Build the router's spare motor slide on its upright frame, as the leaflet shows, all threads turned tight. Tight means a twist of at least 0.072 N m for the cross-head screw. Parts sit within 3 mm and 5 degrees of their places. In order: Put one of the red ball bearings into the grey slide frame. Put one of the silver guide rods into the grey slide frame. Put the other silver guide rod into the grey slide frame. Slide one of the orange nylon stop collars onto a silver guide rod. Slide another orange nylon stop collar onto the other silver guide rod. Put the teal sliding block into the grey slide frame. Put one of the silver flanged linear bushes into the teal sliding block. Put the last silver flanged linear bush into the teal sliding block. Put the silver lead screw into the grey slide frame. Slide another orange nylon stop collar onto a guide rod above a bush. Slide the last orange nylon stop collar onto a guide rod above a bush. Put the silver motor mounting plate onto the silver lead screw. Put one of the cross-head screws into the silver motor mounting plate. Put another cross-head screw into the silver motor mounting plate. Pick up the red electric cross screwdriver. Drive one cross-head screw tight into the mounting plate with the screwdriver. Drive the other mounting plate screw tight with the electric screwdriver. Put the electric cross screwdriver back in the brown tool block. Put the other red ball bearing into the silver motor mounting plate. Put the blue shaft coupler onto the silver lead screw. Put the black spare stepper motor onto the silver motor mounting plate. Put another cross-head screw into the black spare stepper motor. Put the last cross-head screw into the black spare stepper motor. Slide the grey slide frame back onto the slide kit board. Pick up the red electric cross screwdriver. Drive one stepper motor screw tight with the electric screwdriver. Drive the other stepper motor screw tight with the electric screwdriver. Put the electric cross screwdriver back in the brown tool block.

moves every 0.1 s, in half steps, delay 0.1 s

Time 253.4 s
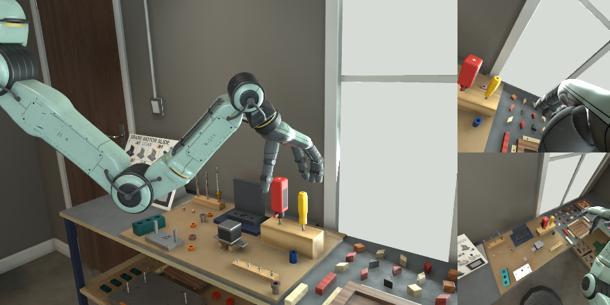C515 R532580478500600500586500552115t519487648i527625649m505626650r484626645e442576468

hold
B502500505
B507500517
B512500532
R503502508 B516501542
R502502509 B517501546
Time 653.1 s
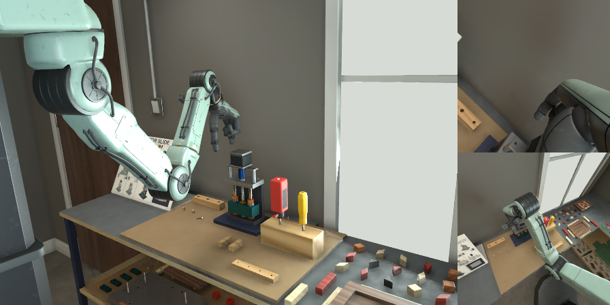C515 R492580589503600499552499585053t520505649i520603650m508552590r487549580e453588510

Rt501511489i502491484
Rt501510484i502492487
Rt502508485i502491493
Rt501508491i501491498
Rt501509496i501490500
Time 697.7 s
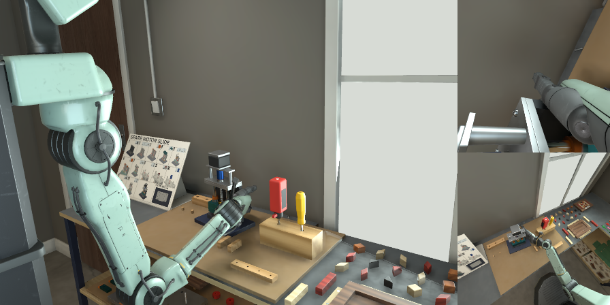C515 R492626591454488588575548545000t568624589i527614650m506581643r496653627e436642464

R451504525
R446504528r500497502
R447504533
R448504534
R449504536
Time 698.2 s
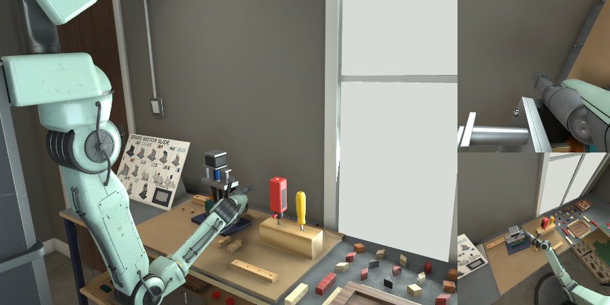C515 R488626593455490589576549543000t568624589i527614650m506580643r496654626e435642465

R451504538
R449504539r500498502
R450504540
R449504542
R450504540
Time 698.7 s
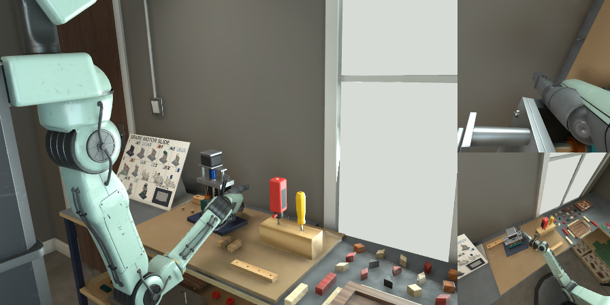C515 R485626597456491589576549542000t568624589i527614650m506579643r496655625e435642466

R449504542
R451504542
R450504540
R457504535
hold
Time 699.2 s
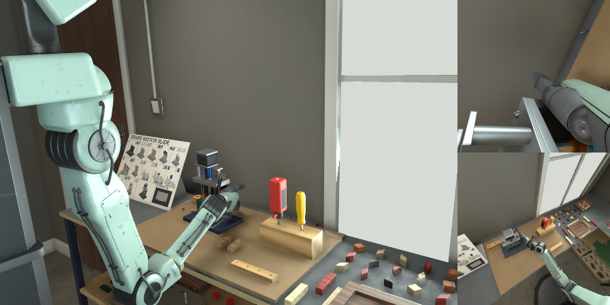C515 R481626601456491589576550542000t568624589i527614650m506579643r496655625e434642467

hold
R469504526507500512500
R475504524
R484502522504500509500
R495502519504500505500
R506500515505500504500
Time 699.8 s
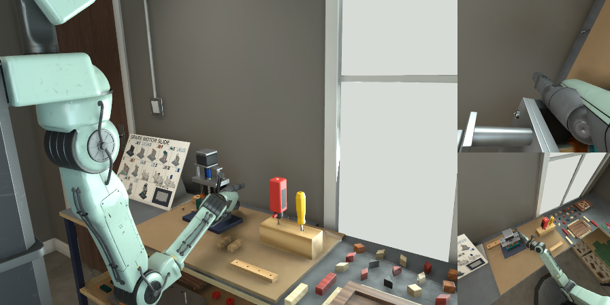C515 R482626601456492590576549542000t568624588i527614650m506578643r496654627e435642468

R520498513504500502500
R531494511501500502500
R543494507499502498500
R554498499491504492500
R557508492484506482500
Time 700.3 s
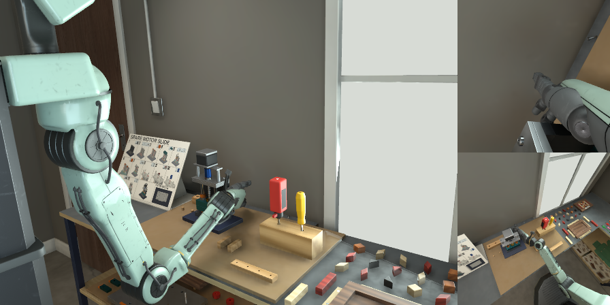C515 R491626603457496590578548540000t568624589i527614650m506578643r496652628e440640473

R554512492479506479500
R547516492475508477500
R545514493475508477500
R544514492473508478500
R542512493471510479500
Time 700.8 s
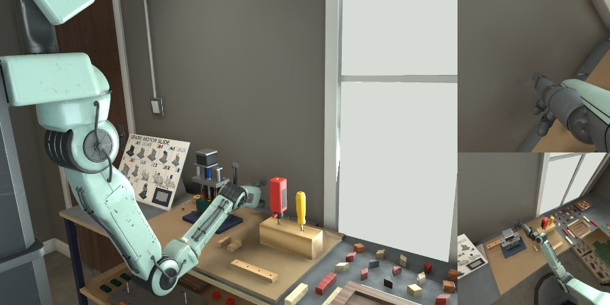C515 R504630601464522591589538526000t568624589i527614650m506578643r496652628e444638476

R542514493471512482500
R541512494472510483500
R536512495475510487500
R528508497480508490500
R516506498488506494500
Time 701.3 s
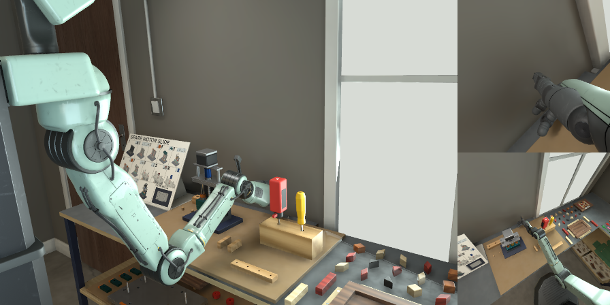C515 R516635599478549585596528509000t568624589i527614650m506578643r496652628e449635483

R507502500495502496500
hold
hold
hold
Rt512490507i499501500m500496497r500498501
Rt522456532i496505500m500486488r495476509
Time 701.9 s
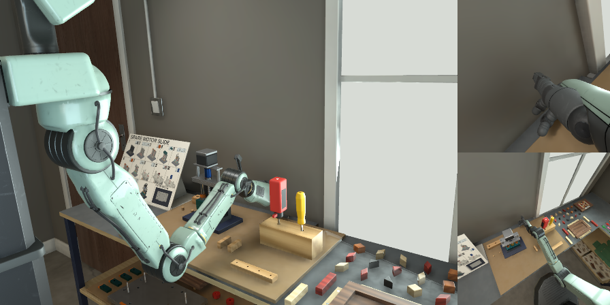C515 R518636599480552583596526507000t568624589i527614650m506578642r496652628e450634484

Rt503414554i494508499m501477467r490422500
Rt452387550i494508499m502481458r491406468
Rt433408527i496505499m502491465r495433444
Rt449448503m501497486r501476456
Rm500500493r502496485
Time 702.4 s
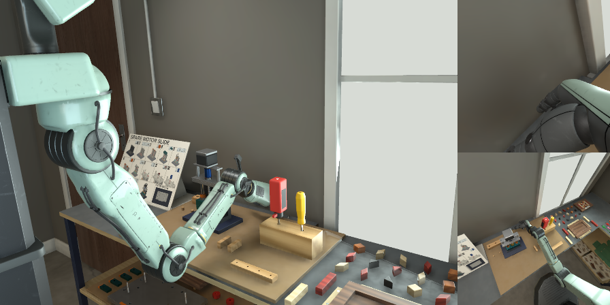C515 R518636599480552583596526507071t532499651i520625648m508553594r485550591e450634484

Rt493493498r501499494
hold
hold
Rr500500499
hold
R502500499499502498500t500508501i500496501
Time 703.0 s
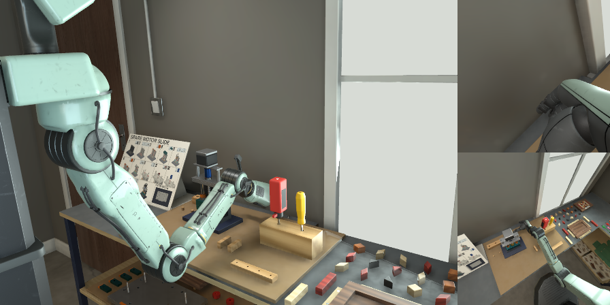C515 R518636599480552583596526507081t519487647i520623649m508553590r486548580e450634484

R504500499496502498500t500511501i500493501
R512502499490504497500t500512500i500491500
R519504498485506494500t500511500i500494499
R523506497482508493500t500511500i500496498
R528506497480508493500t500510499i500495499
